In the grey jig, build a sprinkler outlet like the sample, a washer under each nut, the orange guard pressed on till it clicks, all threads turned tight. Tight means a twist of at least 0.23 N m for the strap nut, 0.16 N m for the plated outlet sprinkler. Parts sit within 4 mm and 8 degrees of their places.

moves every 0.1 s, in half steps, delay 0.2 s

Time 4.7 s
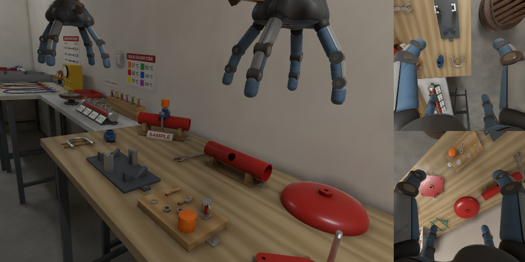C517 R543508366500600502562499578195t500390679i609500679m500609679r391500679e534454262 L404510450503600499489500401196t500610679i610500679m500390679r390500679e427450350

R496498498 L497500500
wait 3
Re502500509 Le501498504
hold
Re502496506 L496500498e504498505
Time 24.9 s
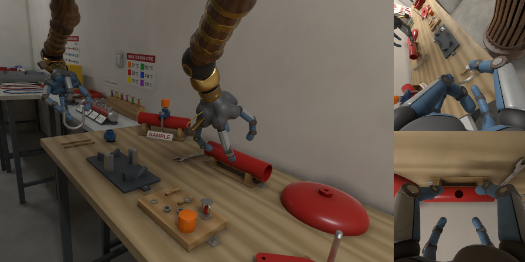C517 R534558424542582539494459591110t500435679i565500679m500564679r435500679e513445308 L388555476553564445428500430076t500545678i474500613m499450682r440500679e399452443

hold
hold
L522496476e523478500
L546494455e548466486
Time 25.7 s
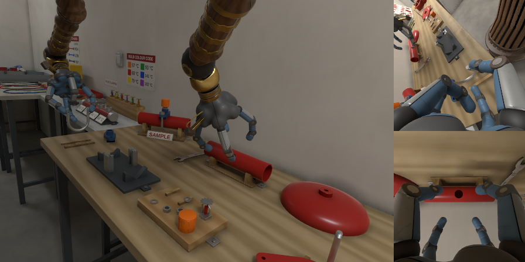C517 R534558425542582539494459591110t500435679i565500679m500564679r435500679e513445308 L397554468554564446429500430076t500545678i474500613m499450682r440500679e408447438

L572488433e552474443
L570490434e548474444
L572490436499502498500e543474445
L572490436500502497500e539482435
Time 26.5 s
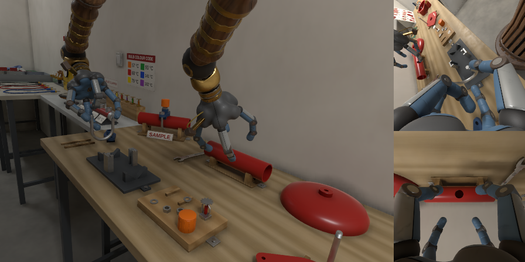C517 R534558424542582539494459591110t500435679i565500679m500564679r435500679e513445308 L431550439554565446428502430076t500545678i474500613m499450682r440500679e431436409

L554492449e521472461
L541492464e514480472
L521496479e508488484
L512496489e504494495
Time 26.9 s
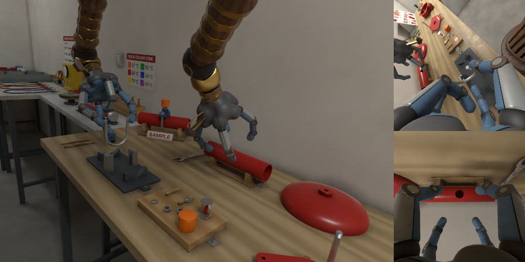C517 R534558424542582540494459591110t500435679i565500679m500564679r435500679e513445308 L446549425554565446428502430076t500545678i474500613m499450682r440500679e438429396

L504498495e500498497
L500498497
L498498497502500499500
hold
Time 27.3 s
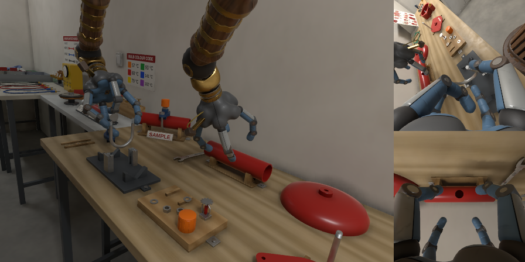C517 R534558424542582540494459591110t500435679i565500679m500564679r435500679e513445308 L450549422554565446428502430076t500545678i474500613m499450682r440500679e439427393

hold
hold
hold
hold
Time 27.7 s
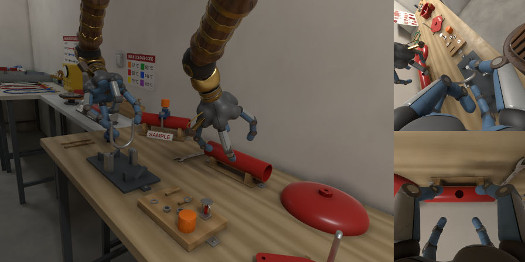C517 R534558424542582540494459591110t500435679i565500679m500564679r435500679e513445308 L451549421554565447428503430076t500545678i474500613m499450682r440500679e439427393

hold
L495498504
hold
hold
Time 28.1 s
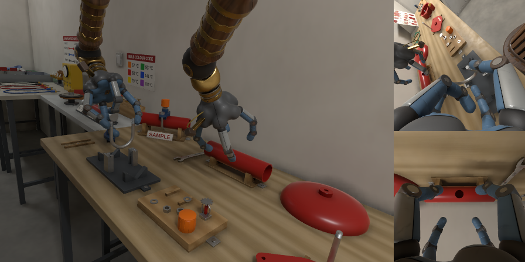C517 R534558424542582540494459591110t500435679i565500679m500564679r435500679e513445308 L450549421554565447428503430076t500545678i474500613m499450682r440500679e439427393

hold
L494512499
L494526499502502499500
L494530499e485534494
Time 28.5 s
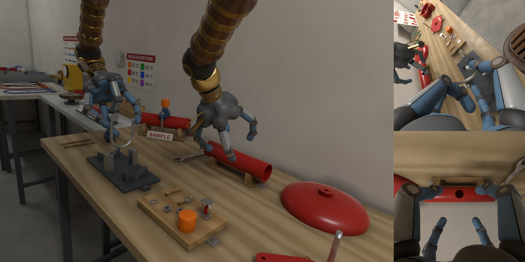C517 R534558424542582540494459591110t500435679i565500679m500564679r435500679e513445308 L450549422554565447428503430076t500545678i474500613m499450682r440500679e439427393

L496530501503500498500e484540482
L494530499e484536489
L497528500e487526502
L497526500
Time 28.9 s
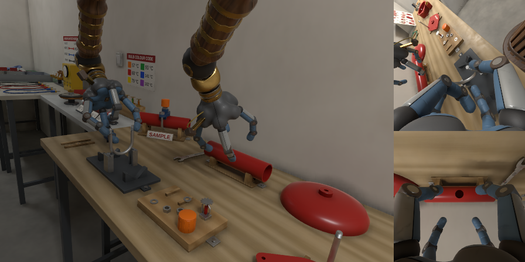C517 R534558424542582540494459591110t500435679i565500679m500564679r435500679e513445308 L450555422554565447428504431076t500545678i474500613m499450682r440500679e436434391

L496526501e483528498
L497522502e483530491
L497516500e487526490
L497510500t500502501e492516496
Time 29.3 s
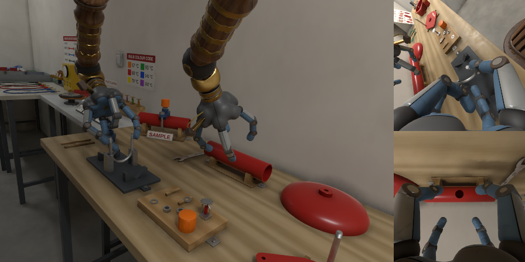C517 R534558424542582540494459591110t500435679i565500679m500564679r435500679e513445308 L450562421554565447428505431076t500546678i474500613m499450682r440500679e433440391

Lt500504501
L498500501
Lt500499500
Lt500495499
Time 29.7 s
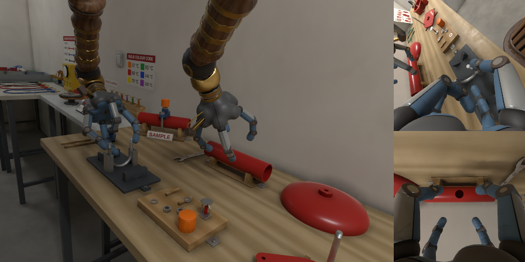C517 R534558424542582540494459591110t500435679i565500679m500564679r435500679e513445308 L450565422555565447428505431077t500550680i474500613m499453681r440500679e431444389

Lt500491497
Lt500512499m500491500
Lt500514500
Lt500517501m500491500
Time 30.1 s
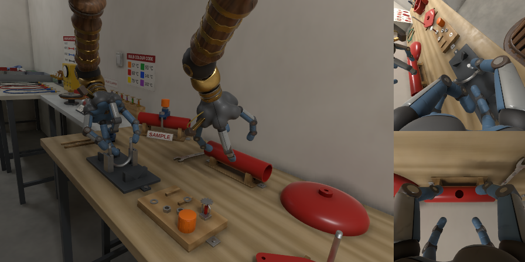C517 R534558424542582540494459591110t500435679i565500679m500564679r435500679e513445308 L450565422555565447428505431076t500550680i474500613m500454681r440500679e431444389

Lt500511500m500492500
Lt500503500m500494499
Lt500498499m500494498
Lm500494498
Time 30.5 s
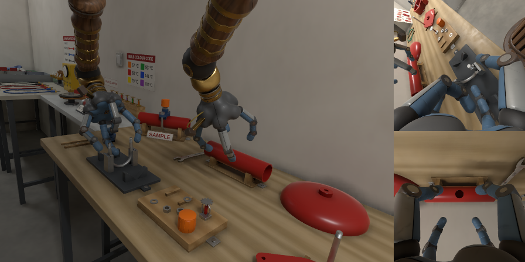C517 R534558424542582540494459591110t500435679i565500679m500564679r435500679e513445308 L450565421555565447428505431104t500567680i474500613m500444681r440500679e431444389

Lt500498500m500494499
Lt500499500
hold
hold
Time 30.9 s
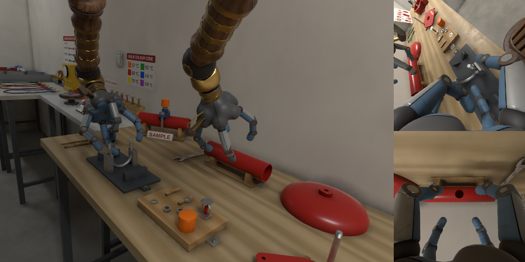C517 R534558424542582540494459591110t500435679i565500679m500564679r435500679e513445308 L450565422555565447428505431109t500566679i474500613m500437679r440500679e431444389

R506510508498498501500 L481480515501500502500t500498500i533500545m500501500r496500500
R515524516495498504500 L461462532504498502500t500499500i589500565m500500499r495500500
R520536523495498504500 L445452550513494508500i578500554
R521542524495498504500 L429450562524490512500t500501500i554500522m500499500e516472488
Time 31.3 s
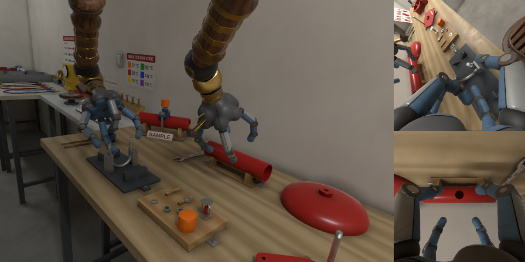C517 R536561425541583539493460591110t500435679i565500679m500564679r435500679e513445309 L447562424554566448428505431109t500564679i488500640m500436679r438500679e432443389

R519542521 L420454566533488517500i526500504e517470477
R516538518 L414462565539484521500i513500501e516476465
R511530512 L411466568541482521500e511486462
R508518507 L412468569541482521500e505492461
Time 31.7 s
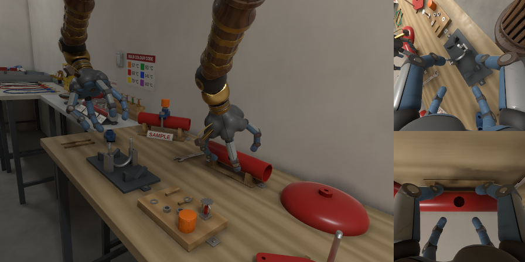C517 R540570431538585537494463593110t500435679i565500679m500564679r435500679e509446320 L432552438550580468433512427111t500565679i560500679m500435679r436500679e435437386

R504512505 L410470571543484523500e500498460
R501510504 L410472573543482523500e497504460
R498506504 L410474573543482523500e494510459
R497502502 L412474572543482523500e490514460
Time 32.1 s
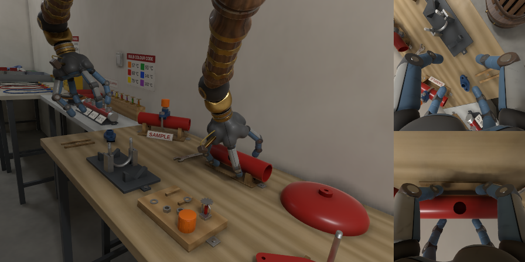C517 R543575432538585537494462592110t500435679i565500679m500564679r435500679e505449325 L412546455538593501440526424111t500565679i564500679m500435679r435500679e436435377

L414474568539484521500e487520472
L418476565532488516500e484526489
L434482552520492510500e486526511
L453488538e491520524
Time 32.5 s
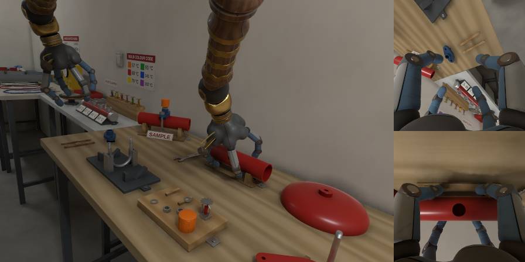C517 R543576433538585537493462592110t500435679i565500679m500564679r435500679e504450327 L393540472521592532444538427111t500565679i564500679m500435679r435500679e434439369

R497498500 L470494523e494514522
L482496513e496506515
L489498506e499502508
L492498503
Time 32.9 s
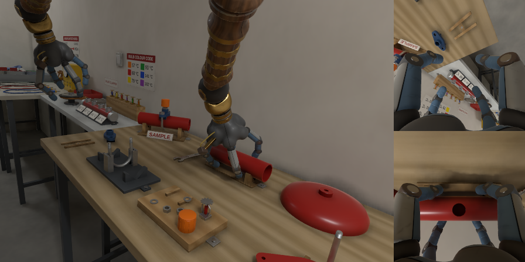C517 R543576433538585537493462592110t500435679i565500679m500564679r435500679e504450327 L384537480518591538445541428111t500565679i564500679m500435679r435500679e432444373

hold
hold
hold
Rt500506500i494500500m500494500r506500500
Rt500511500i488500500m500489500r512500500
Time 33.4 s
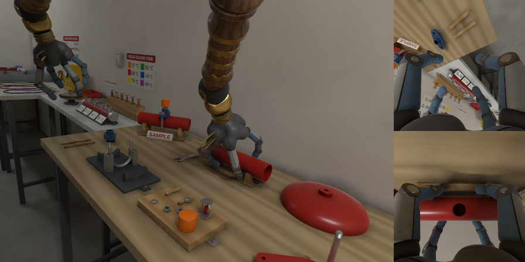C517 R543576433538585537493462592110t500435679i565500679m500564679r435500679e504450326 L384537480518591538445541428111t500565679i564500679m500435679r435500679e431444374

Rt500512500i487500500m500488500r512500500
Rt500513500i487500500m500488500r513500500
Rt500505500i487500500r513500500
Rt500506498i491500497m501491498r509500497
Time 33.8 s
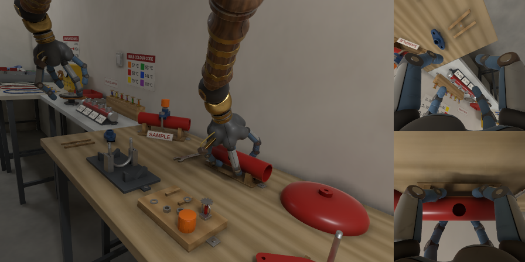C517 R543576433538585537493462592089t500446679i554500679m500555679r446500679e504450327 L384537480518591538445541428111t500565679i564500679m500435679r435500679e431444374

Rt500519493i475501490m501474490r526498490
Rt500531487i460502480m501458481r541498480
Rt500533486i458504479m503456479r544496478
Ri463508481m508461481r540492480
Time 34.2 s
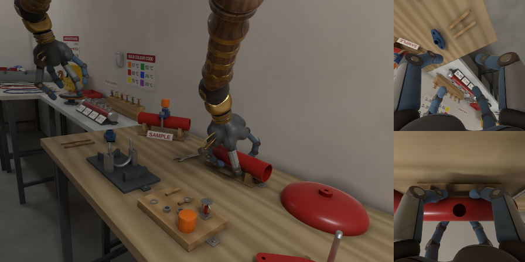C517 R543576433538585537494462592080t500449679i547497678m496549678r451503678e504450327 L384537480518591538445541428111t500565679i564500679m500435679r435500679e431444374

R494482499i467513484m514466484r536485483
R494468499i467514484m515467484r535483483
R496452498i467516484m515467484r535481483
R496442498i466518483m515467484r534479483 L496500498
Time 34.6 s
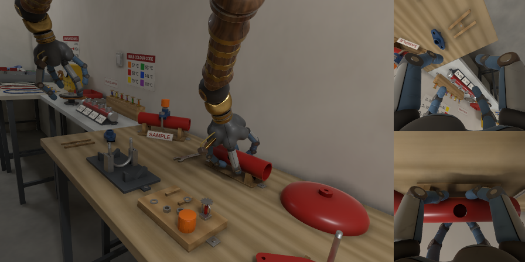C517 R543576433538585537494462592071t500452678i542491676m492543676r457510676e504450326 L384537480517591538445541428111t500565679i564500679m500435679r435500679e431444374

R495440496t500530486i465519482r534477482e528468494 L496500498
R496454498i465521481m516467483r534475482
R497472500t500529487i465522481r534474482
R494484499i465523481m517467483r533472482
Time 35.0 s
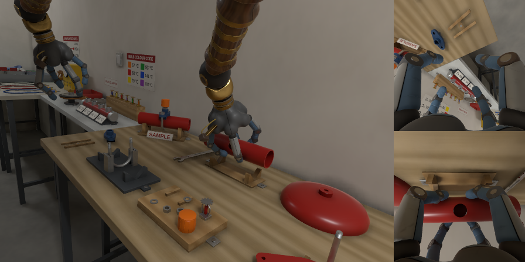C517 R543565433538584537493462592072t500452678i542491676m493543676r457509676e509444322 L384537480518591538445541428111t500565679i564500679m500435679r435500679e431444374

R494488499i465524481m518467484r533471482
Ri464525480m519467483r533469481
hold
Ri464527480m520467483
hold
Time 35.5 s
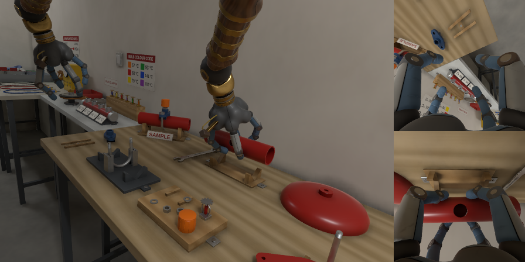C517 R543564433538585537493462592072t500452678i543492676m493543676r457509676e511443321 L384537480517591538445541428111t500565679i564500679m500435679r435500679e431444374

R493474498t499529487i464529480m522467483
R489444498498500501500
R469426496494500505500t499529487i464530479m523466483
R440426493487500512500e527448512
R414444493481500522500t499529487m523465482r532469482e517452529
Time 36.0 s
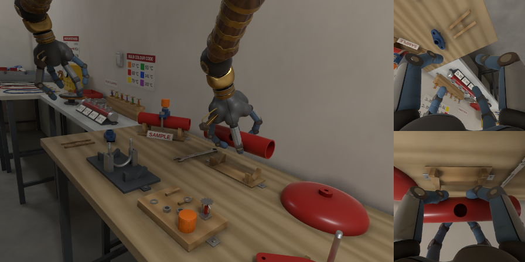C517 R542557433538585536494463593072t500452678i543492677m494544676r457509676e513440320 L384537480517591538445541428111t500565679i564500679m500435679r435500679e431444374

R406464491477502525500t499529487m524465481e505468539
R403482491475502527500e495480546
R403488491475500527500e488494550
R404490490473500528500t499529486m525465480e482500549
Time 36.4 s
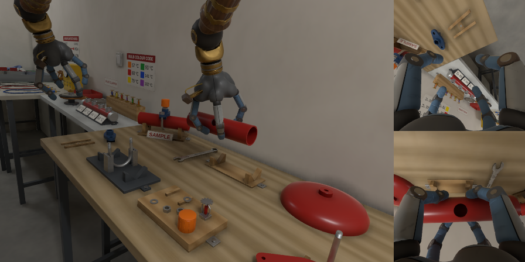C517 R524548430523595522500477597072t500452678i543492677m494544677r457509676e517431322 L384537480517591538445541428111t500565679i564500679m500435679r435500679e431444374

R403492488473502528500e477506553
R402492489475502527500t499529486m526465480e473512551
R402492489475502527500e469516551
R404492490473502528500e464518555
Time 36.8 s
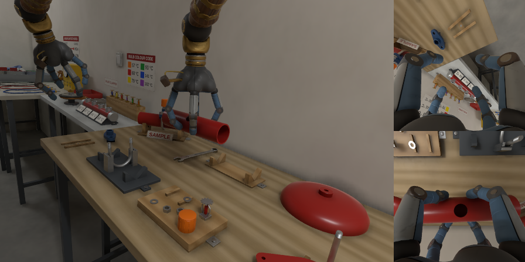C517 R503548427504600503503497600072t500452677i543492677m495544677r457510676e514430331 L384537480517591538445541428111t500565679i564500679m500435679r435500679e431444374

R406492491473502528500e460522553
R403494491475500527500e456524554
R404494490475500527500t499529487m527464479e452524552
R403496488477502525500e450528553
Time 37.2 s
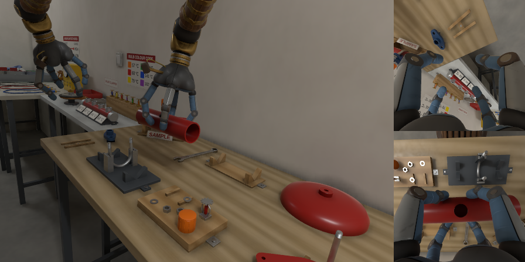C517 R481549424483597483503518598072t500453677i543492677m494544677r457510676e507434341 L384537480517591538445541428111t500565679i564500679m500435679r435500679e431444374

R399500486480502523500e451530548
R409504489485500516500e454526535
R432510489492500509500e465522524
R458512491e479514516
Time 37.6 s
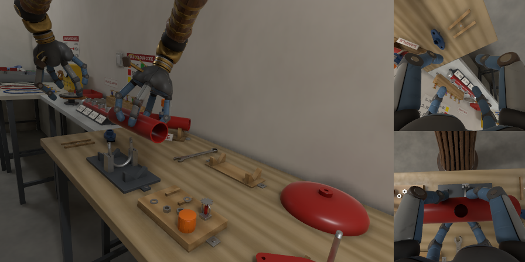C517 R459549422466588467499535594072t500453677i543493677m494545677r457510676e497440351 L383537480518591538445541428111t500565679i564500679m500435679r435500679e431444374

R482510496
R497504500
R500500497
hold
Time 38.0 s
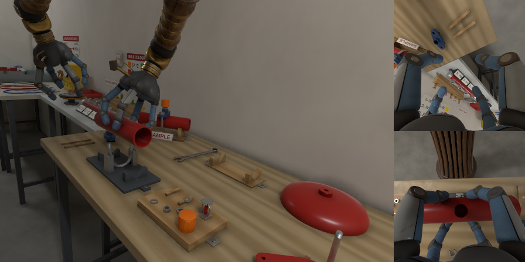C517 R451553421464586465498537593072t500453677i543493677m494545677r457510676e492444353 L383537480518591538445541428111t500565679i564500679m500435679r435500679e431444374

Rt499529487
hold
Rt499529487
R500494500t499529487
Rt499529487
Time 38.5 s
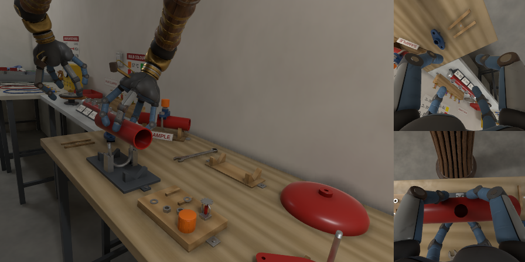C517 R451554420464586465498537593072t500453677i543493677m494545677r457510676e492444353 L383537480518591538445541428111t500565679i564500679m500435679r435500679e431444374

R499492498t499529487
Rt499529487r533467482
R499494498t499529487
R499508498t499529487
R500522497500502500500t499529486
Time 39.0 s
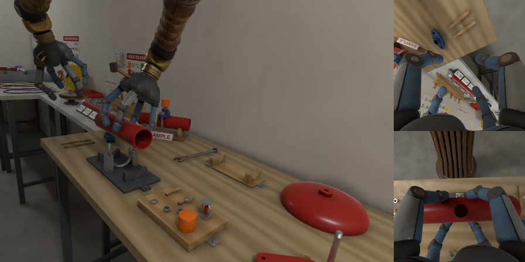C517 R451554420464586465498537593072t500453677i543493677m494545677r457510676e492444353 L383537480518591538445541428111t500565679i564500679m500435679r435500679e431444374

R500530497500504500500t499529486
R500532497t499529486
R499532498500502500500t499529487
R500530500t499528487r533467481
